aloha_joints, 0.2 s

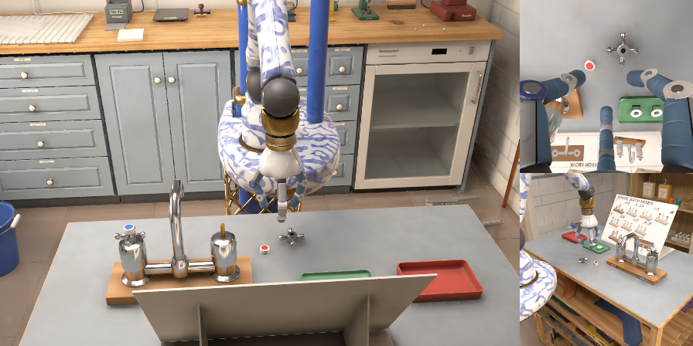R joints 12 15 13 120 -4 45 -55, 440 -2 955, 2 0 -100, 51 86 1, 56, tips 0 -36 146, 31 18 146, -31 18 146. Torso joints 531. Base. Camera 1412 -102 1616, -86 5 -51, 6 100 -1
[0.206, 0.262, 0.222, 2.094, -0.078, 0.777, -0.968, 0.39, 0.000, -0.036, 0.146, 0.031, 0.018, 0.146, -0.031, 0.018, 0.146, 0.531, 0.000, 0.000, 0.000]

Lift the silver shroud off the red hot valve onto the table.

[0.265, 0.286, 0.203, 1.942, -0.070, 0.908, -1.061, 0.43, 0.000, -0.038, 0.147, 0.033, 0.019, 0.146, -0.033, 0.019, 0.147, 0.531, 0.000, 0.000, 0.000]
